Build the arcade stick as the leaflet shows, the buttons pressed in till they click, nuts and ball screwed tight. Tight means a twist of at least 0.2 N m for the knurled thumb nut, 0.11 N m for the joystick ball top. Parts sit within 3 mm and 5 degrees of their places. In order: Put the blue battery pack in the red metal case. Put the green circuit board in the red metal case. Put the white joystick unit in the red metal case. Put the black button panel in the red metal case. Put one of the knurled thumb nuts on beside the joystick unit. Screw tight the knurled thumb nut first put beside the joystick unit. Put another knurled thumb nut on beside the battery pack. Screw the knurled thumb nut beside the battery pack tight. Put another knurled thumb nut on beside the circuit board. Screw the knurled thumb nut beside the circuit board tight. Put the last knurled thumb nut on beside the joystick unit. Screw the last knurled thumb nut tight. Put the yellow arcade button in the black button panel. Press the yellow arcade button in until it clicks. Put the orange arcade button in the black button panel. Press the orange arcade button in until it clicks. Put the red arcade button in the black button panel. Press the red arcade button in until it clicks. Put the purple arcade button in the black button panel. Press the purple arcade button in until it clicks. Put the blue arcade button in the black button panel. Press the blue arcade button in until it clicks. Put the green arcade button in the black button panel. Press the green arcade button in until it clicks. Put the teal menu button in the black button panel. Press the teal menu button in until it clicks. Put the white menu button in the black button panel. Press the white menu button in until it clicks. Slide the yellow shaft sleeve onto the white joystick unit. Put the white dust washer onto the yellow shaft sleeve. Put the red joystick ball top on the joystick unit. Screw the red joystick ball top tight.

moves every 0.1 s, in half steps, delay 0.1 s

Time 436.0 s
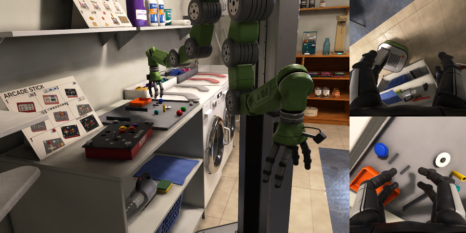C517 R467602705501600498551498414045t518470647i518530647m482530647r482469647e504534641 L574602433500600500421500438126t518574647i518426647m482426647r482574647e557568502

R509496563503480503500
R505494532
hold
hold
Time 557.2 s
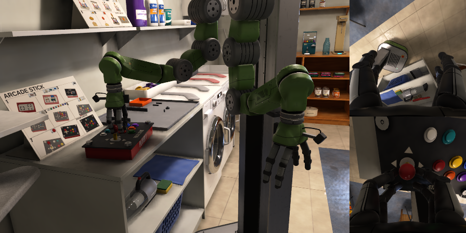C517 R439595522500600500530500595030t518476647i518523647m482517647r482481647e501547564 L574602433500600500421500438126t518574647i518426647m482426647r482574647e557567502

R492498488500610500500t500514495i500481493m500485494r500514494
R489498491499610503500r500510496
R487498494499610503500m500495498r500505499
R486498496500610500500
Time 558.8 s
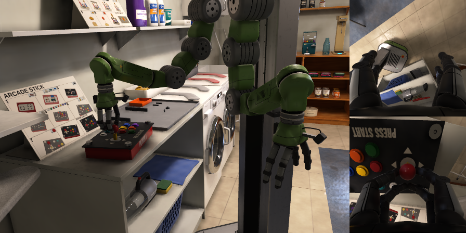C517 R431595524500600500475500403028t518478646i518522647m482505642r482492642e495553563 L574602433500600500421500438126t518574647i518426647m482426647r482574647e557567502

hold
R505498507500534500500
R506498511500564500500
R505498509500548500500
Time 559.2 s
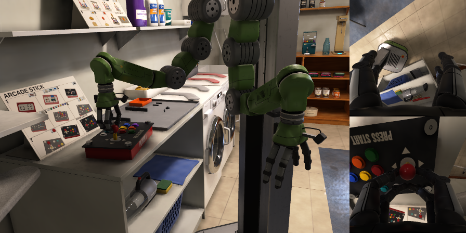C517 R431595525499600500458499409028t518478646i518522647m482505642r482492642e495554564 L574602433500600500421500438126t518574647i518426647m482426647r482574647e557567502

R503498503500518500500
hold
hold
R505498507500536500500
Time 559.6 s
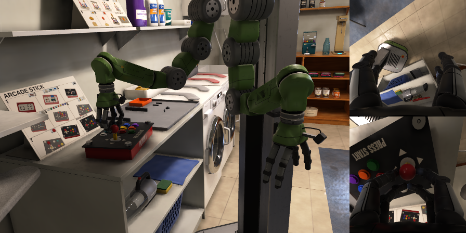C517 R431595525499600500446499416028t517478646i518522647m482505642r482492642e495554564 L574602433500600500421500438126t518574647i518426647m482426647r482574647e557567502

R508498510500566500500
R507498508499548498500
R505498502499518498500i499482494
Ri499482494
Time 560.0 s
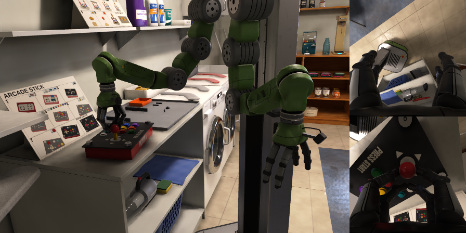C517 R432595527500600500423500437027t517479646i518522646m482505642r482492642e496555564 L574602433500600500421500438126t518574647i518426647m482426647r482574647e557567502

Ri499483494
Rt501509497i499487496m500498499r500502499
Rt500503499i500495499m500499500r500501500
Rt500499500i500501500m500501500r500499500
Rt500499500i500501500m500501500
Rt500498500i500502500m500502500r500498500
Rt500498500i500502500m500503500r500497500
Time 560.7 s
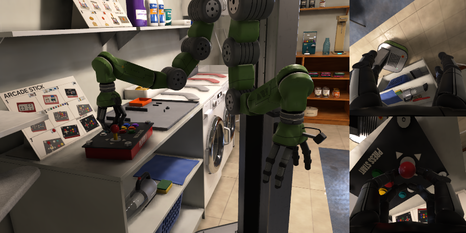C517 R432595526500600500422500437032t517476647i518523647m482507642r482491642e496555564 L574602433500600500421500438126t518574647i518426647m482426647r482574647e557567502

Rt501495500i500506500m500509501r500491501
Rt501490500i500511500m500520503r500481503
Rt501486500i500514500m500526504r500476504
Rt501483500i500516500m500527503r500475503
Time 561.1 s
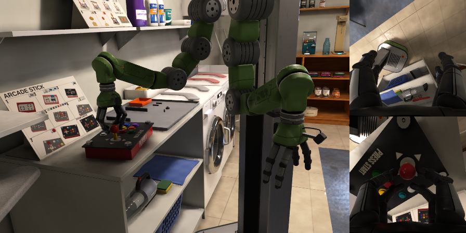C517 R432595526500600500422500437048t518468647i518531647m482520644r482478645e496555564 L574602433500600500421500438126t518574647i518426647m482426647r482574647e557567502

Rt501484500i500516500m500522501r500479501
Rt500491500i500510500m500514500
Rt500498500r500493500
hold
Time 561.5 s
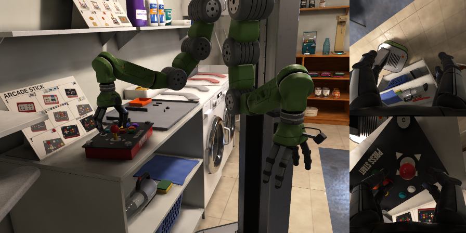C517 R432595526500600500422500437081t518451647i518548647m482546647r482454647e496555564 L574602433500600500421500438126t518574647i518426647m482426647r482574647e557567502

R503494501m500502500
R503474501r500499500
R510452499
R542442486
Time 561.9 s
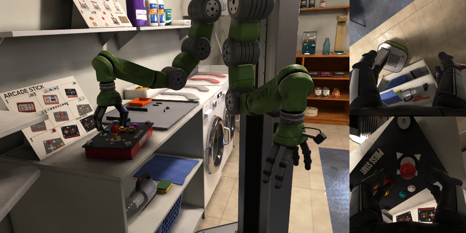C517 R433589526500600500422500437080t518452647i518548647m482548647r482453647e495553564 L574602433500600500421500438126t518574647i518426647m482426647r482574647e557567502

R575446472
R594458465
R598470464
R577480471
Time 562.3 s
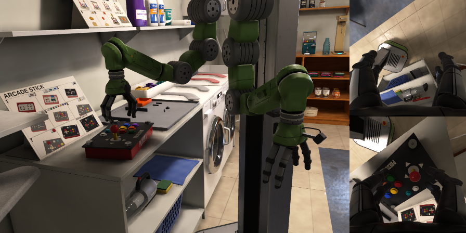C517 R448581520499600500422499437080t518452647i518548647m482548647r482452647e507546565 L574602433500600500421500438126t518574647i518426647m482426647r482574647e557567502

R552488480
R526494491
hold
R501500502
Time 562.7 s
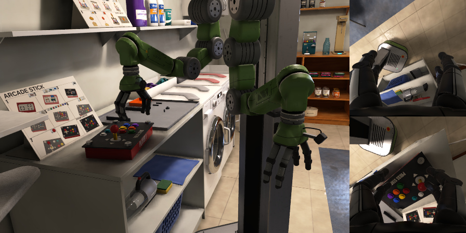C517 R458578516500600500422500437080t518452647i518548647m482548647r482452647e510544565 L574602433500600500421500438126t518574647i518426647m482426647r482574647e557567502

hold
hold
hold
hold
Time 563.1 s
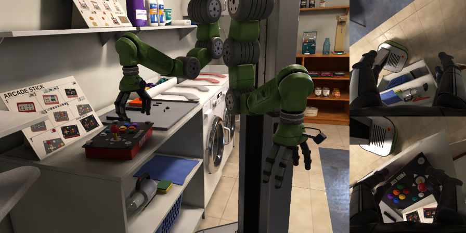C517 R458579516500600500422500437080t518452647i518548647m482548647r482452647e510544565 L574602433500600500421500438126t518574647i518426647m482426647r482574647e557567502

hold
hold
hold
hold
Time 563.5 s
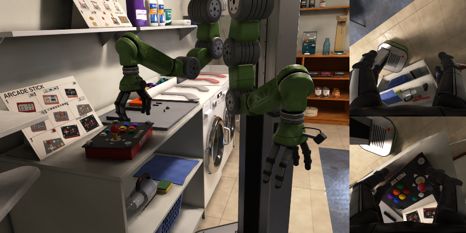C517 R458579516500600500422500437080t518452647i518548647m482548647r482452647e510544565 L574602433500600500421500438126t518574647i518426647m482426647r482574647e557567502

hold
hold
hold
hold
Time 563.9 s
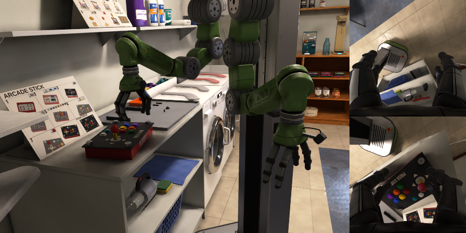C517 R458579516500600500422500437080t518452647i518548647m482548647r482452647e510544565 L574602433500600500421500438126t518574647i518426647m482426647r482574647e557567502

done
